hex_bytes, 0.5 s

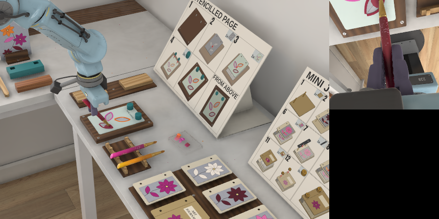R -187 839 1182, 0 100 1, 48 1 -88, 10. Camera 935, 1 58 82, 100 -2 0

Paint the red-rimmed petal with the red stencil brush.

7557187FF800800800FE5
